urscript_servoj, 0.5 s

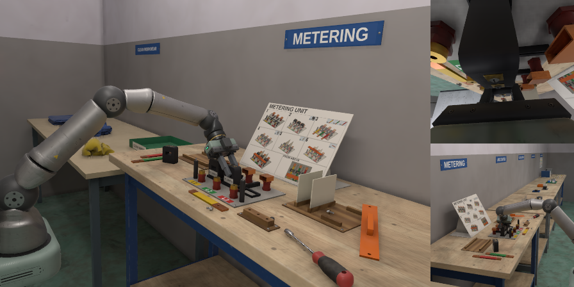R joints 13 39 9 68 -53 75 99, 659 -244 55, 0 -71 -71, 100 0 0, 30. Torso joints 362. Base. Camera -48 -1096 385, 58 79 -21, 81 -59 4
servoj([0.2246, 0.6876, 0.1506, 1.1856, -0.9190, 1.3076, 1.7338])
rq_move(186)
set_torso([0.362])
set_base([0.000, 0.000, 0.0000])

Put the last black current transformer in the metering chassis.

servoj([0.2155, 0.6787, 0.1511, 1.1657, -0.9111, 1.3321, 1.7174])
rq_move(163)
